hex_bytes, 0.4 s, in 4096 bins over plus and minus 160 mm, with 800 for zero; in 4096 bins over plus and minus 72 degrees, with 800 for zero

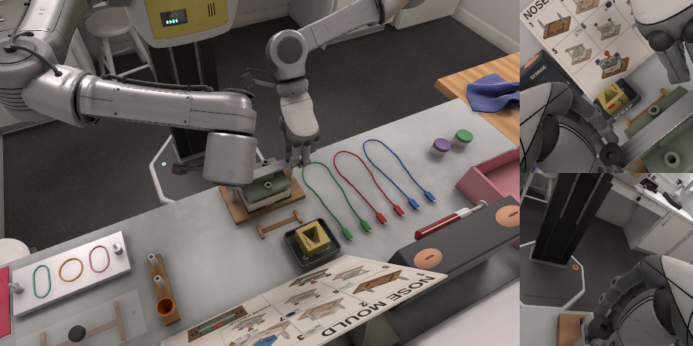R -53 602 427, -3 100 1, 9 -1 100, 22, tips 15 31 134, 26 68 135, 7 69 135, -11 44 66. L 83 602 490, 1 100 1, -35 0 94, 21, tips 15 -31 134, 26 -69 136, 7 -67 136, -11 -44 67. Base. Camera 716, 1 81 59, 100 -1 0

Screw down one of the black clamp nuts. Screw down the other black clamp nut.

7FC8007FF7D77EBCAEEF88007FD7F380080080080080080080080D7D380B8038027FF7F6CCEF158008008008008008008038077F18007F37DE800800800
